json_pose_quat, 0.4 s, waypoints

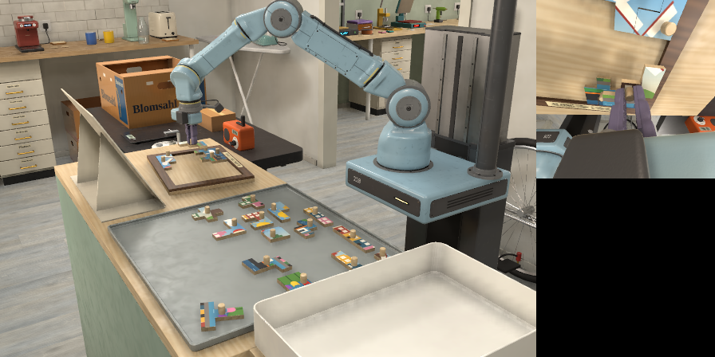R 531 -399 931, -1 0 -100, 22 -97 0, 10. Base. Camera 1134 1109 1417, -46 -81 -36, -86 50 -2
{"arm": {"position": [0.531, -0.399, 0.931], "rotation": [0.002, -0.994, -0.113, 0.003], "gripper": 0.010}, "base": [0.000, 0.000, 0.000]}

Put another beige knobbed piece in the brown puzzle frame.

{"arm": {"position": [0.531, -0.406, 0.911], "rotation": [0.001, -0.994, -0.110, 0.003], "gripper": 0.000}}
